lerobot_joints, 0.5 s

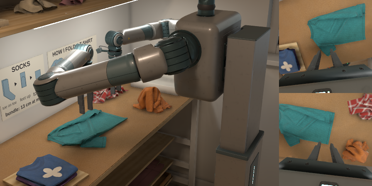R joints 76 35 -84 110 -102 92 75, 558 -142 166, 0 0 -100, -1 -100 0, 40. L joints 71 32 -78 111 -105 97 70, 545 118 166, 0 0 -100, -12 -99 0, 40. Torso joints 796. Base. Camera -471 1395 892, 47 -80 -37, -87 -50 -1
{"right_j1.pos": 75.9, "right_j2.pos": 34.7, "right_j3.pos": -84.3, "right_j4.pos": 109.8, "right_j5.pos": -102.2, "right_j6.pos": 91.6, "right_j7.pos": 74.7, "right_grip.pos": 32, "left_j1.pos": 71.0, "left_j2.pos": 31.6, "left_j3.pos": -78.2, "left_j4.pos": 111.3, "left_j5.pos": -105.1, "left_j6.pos": 97.2, "left_j7.pos": 70.4, "left_grip.pos": 31, "t1.pos": 796.2, "forward.pos": 0.0, "left.pos": 0.0, "turn_left.pos": 0.0}

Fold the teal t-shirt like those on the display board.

{"right_j1.pos": 73.6, "right_j2.pos": 35.2, "right_j3.pos": -85.3, "right_j4.pos": 111.6, "right_j5.pos": -104.6, "right_j6.pos": 90.5, "right_j7.pos": 77.1, "right_grip.pos": 32, "left_j1.pos": 69.9, "left_j2.pos": 32.6, "left_j3.pos": -81.2, "left_j4.pos": 114.1, "left_j5.pos": -106.9, "left_j6.pos": 94.8, "left_j7.pos": 52.4, "left_grip.pos": 31, "t1.pos": 796.2, "forward.pos": -0.1, "left.pos": 0.0, "turn_left.pos": 0.0}
